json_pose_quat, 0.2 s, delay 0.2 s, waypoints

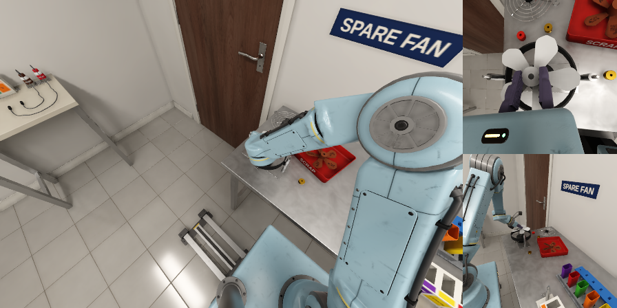R 406 381 140, 75 12 -66, 15 -99 0, 27. Camera -7 233 661, 42 38 -83, 67 -74 0
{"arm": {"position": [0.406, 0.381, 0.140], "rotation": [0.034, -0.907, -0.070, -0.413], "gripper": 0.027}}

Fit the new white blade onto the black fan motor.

{"arm": {"position": [0.406, 0.381, 0.139], "rotation": [0.034, -0.907, -0.069, -0.413], "gripper": 0.000}}
